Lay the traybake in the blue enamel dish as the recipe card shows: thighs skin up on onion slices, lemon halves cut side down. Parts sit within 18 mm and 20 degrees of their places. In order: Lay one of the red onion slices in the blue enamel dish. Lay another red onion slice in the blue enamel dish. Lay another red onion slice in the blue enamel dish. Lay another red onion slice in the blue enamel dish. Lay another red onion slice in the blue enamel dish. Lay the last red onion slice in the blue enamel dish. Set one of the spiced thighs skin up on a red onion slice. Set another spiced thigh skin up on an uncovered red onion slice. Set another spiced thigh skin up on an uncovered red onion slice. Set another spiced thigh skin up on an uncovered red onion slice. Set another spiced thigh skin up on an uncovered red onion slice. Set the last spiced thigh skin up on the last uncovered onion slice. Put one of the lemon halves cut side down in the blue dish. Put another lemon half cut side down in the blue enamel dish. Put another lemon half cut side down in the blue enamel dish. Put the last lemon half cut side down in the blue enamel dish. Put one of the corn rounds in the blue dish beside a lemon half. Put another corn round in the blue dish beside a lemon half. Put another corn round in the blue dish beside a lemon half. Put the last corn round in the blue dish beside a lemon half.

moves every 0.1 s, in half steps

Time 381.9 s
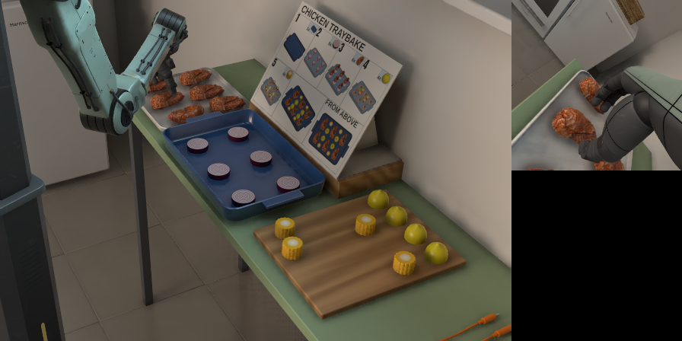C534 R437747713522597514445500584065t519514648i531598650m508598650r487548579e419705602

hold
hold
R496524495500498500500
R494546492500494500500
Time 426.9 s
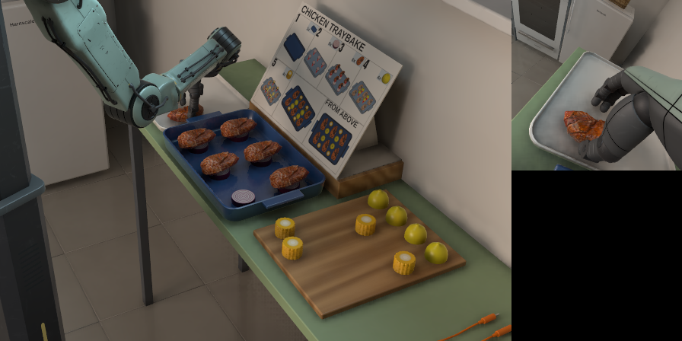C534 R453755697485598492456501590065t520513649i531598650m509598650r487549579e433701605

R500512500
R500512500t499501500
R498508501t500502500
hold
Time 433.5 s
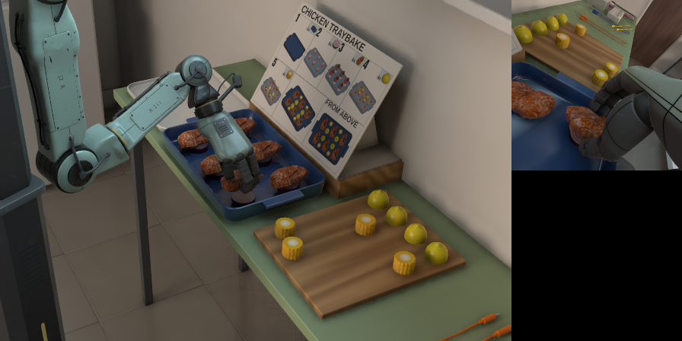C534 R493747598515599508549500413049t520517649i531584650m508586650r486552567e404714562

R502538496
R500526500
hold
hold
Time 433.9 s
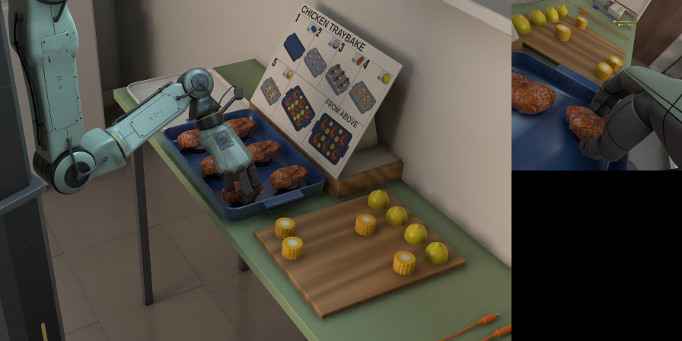C534 R493754598515599508548500412049t520517649i531584650m508586650r486552567e403714561

hold
hold
R500502500t500510499i499496500m500494499
R500504500t500503500i500499500m500498500
Rt500499500i500500499m500500499
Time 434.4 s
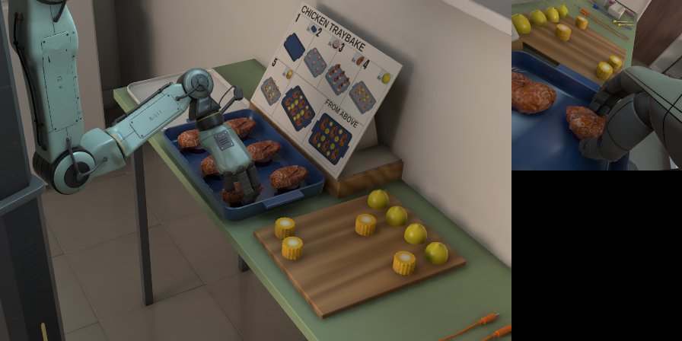C534 R493754598515599508548500412049t520517649i531585650m509586651r486552567e403714561

Ri500501500m500500499
Rt500499500i500501500m500501500
R500500500502500499500i500501500m500501500
R499492498505500493500t500497500i500503500m500503500
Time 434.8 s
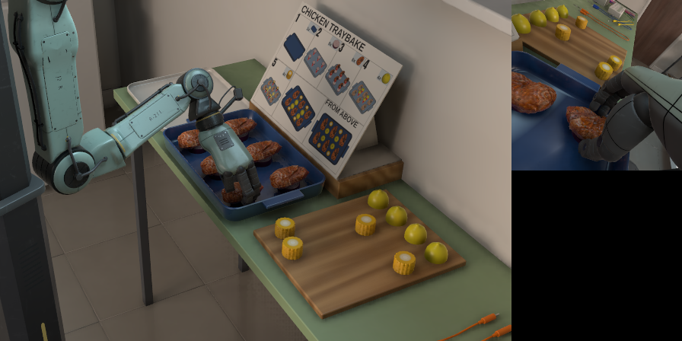C534 R493754598515598509548500412053t520515649i531586650m509587650r486552567e403714561

R497480497507500486500t500496500i500508500m500509500r500498504
R496460498510500481500t500498500i500509500m500511500r501497507
R496444498509500482500t500501500m499507500r501497508
R500444500500500497500t500503500m500501500r500499507
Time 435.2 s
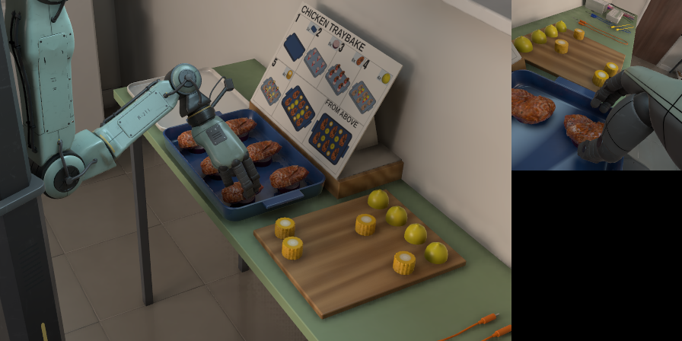C534 R493745598527595515548500412065t520512649i531595650m508598650r487549574e398714557

R504458502492500515500t500503500r500500505
R507482505490500519500t499503500r500500504
R505502503493500516500m500499500
R501506502495500509500
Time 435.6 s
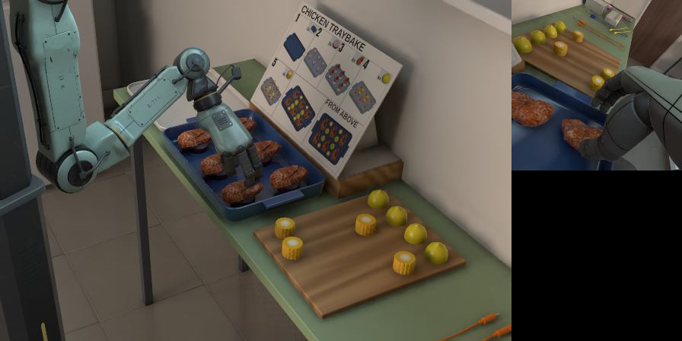C534 R493741598516598509548500412061t519516649i531595650m509596650r487549579e405714563

R499500498t500501500
hold
hold
hold
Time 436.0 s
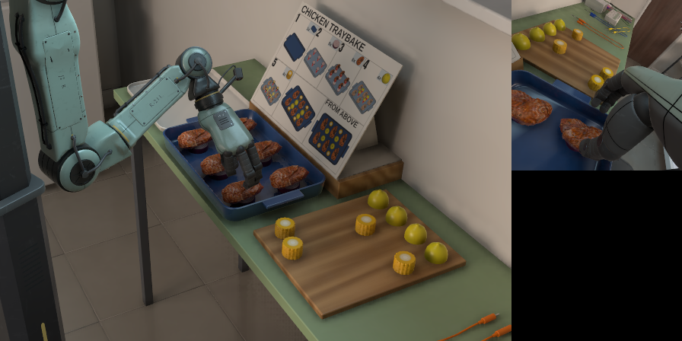C534 R493741598515598508548500412060t519516649i531595650m508596650r487549580e405714563

Rt500497500i499505501m499495498
Rt500488501i496514502m498475485
Rt500478500i492523500m498461463
Rt501476499i493522498m500466453
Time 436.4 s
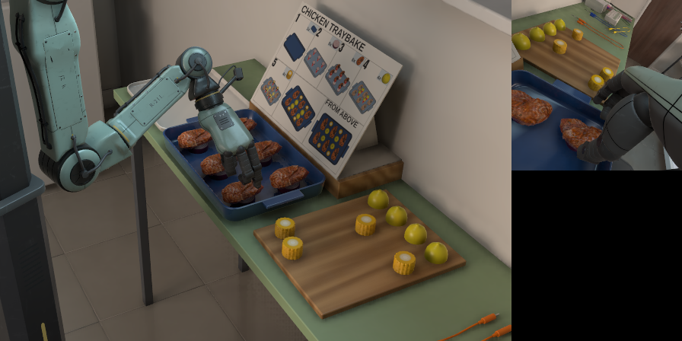C534 R493741598515598508548500412066t519505650i527610652m507569633r487549580e405714563

Rt500482498i493515497m501483462
Rm501495477
hold
Rm500500495
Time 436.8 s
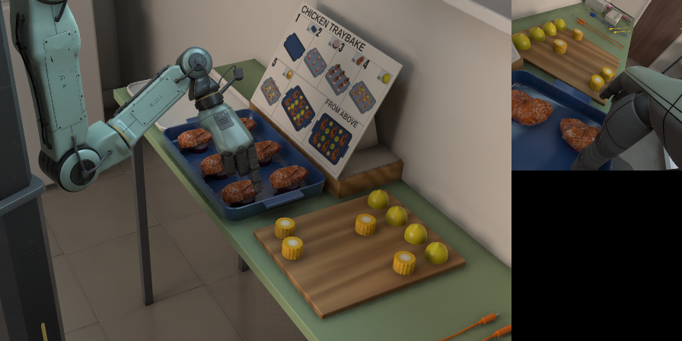C534 R493741598515598508548500412082t519487648i520624649m507552592r487549580e405714563

R503500500500498500500t500501501i499498501
R521500501498492501500t500505501i499495501
R544502500496484501500t500508501i500492501
R567502499496474501500t500511501i500490501
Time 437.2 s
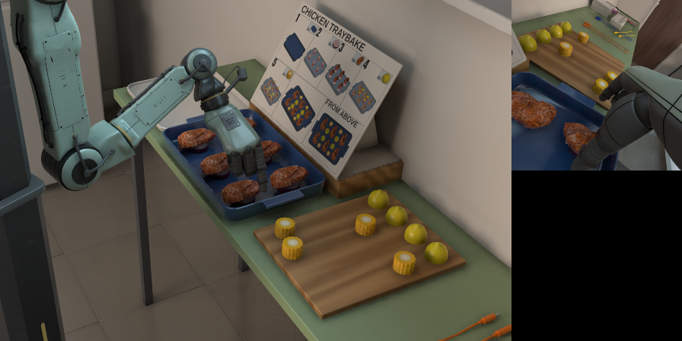C534 R498741598514599508554499416075t519491648i519618650m507552590r487549580e407714565

R584502500494468502500t500510500i500490500
R591500500493466501500t500507500i500490500
R592500498493466501500t500504499i500490500
R590500498493466501500t500503499i500490500
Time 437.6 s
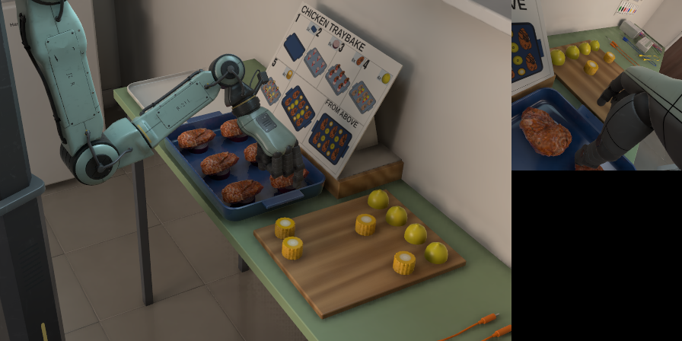C534 R517742598509599506573497432058t519502649i519605650m507552590r487549580e416713570

R591500500494466499500t500506500i500489500
R591502500496464501500t500509500i500496500
R592502498496464501500t500509500i500496500
R592502498496466501500t500509500
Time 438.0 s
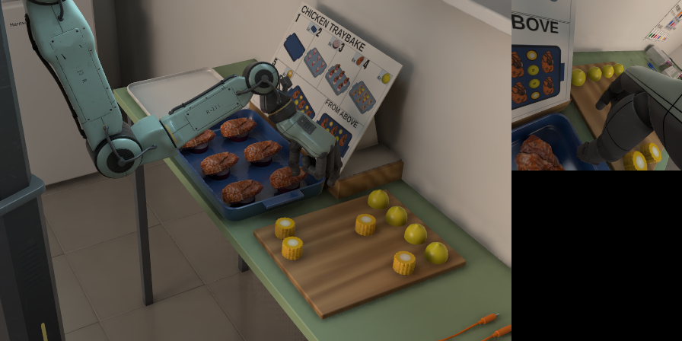C534 R537742597505600504589497454045t519511649i519596650m507552590r487549580e428711573

R591502500496466501500t500499500i500496500m500500499
R591500500496464501500t500503499i500492499m500500497r500500498
R590500498497466503500t500501500i500500499m501500500r500500501
R584502498498468501500t500504500i500502500m500500501r500500501
